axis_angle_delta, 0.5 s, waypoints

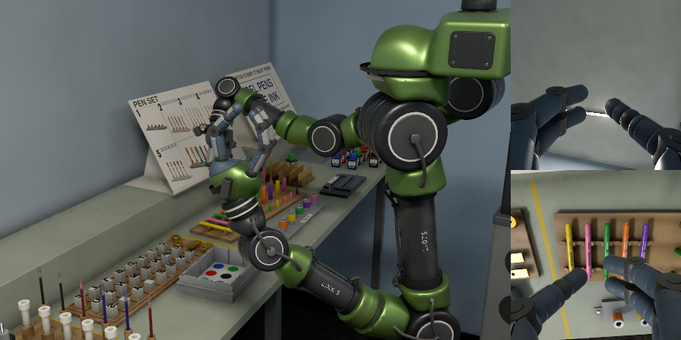R 759 -160 1022, 2 1 -100, 12 -99 0, 15, tips 0 -17 146, 12 15 146, -12 15 146. L 277 387 1348, -22 2 98, 95 23 21, 16, tips 0 17 145, 12 -16 146, -12 -16 147. Base. Camera -247 1141 1545, 53 -79 -30, -83 -56 0

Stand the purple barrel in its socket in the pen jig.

right position: -3.2 -9.0 -7.4; rotation: -0.03 0.24 -0.97 5.5; gripper: 1.5; thumb: 0.0 0.0 0.0; index: 0.0 0.0 0.0; middle: 0.0 0.0 0.0
left position: 0.0 0.0 0.0; rotation: -0.96 -0.27 -0.08 0.1; thumb: 0.0 0.0 0.0; index: 0.0 0.0 0.0; middle: 0.0 0.0 0.0
base: 0.0 0.0 0.0
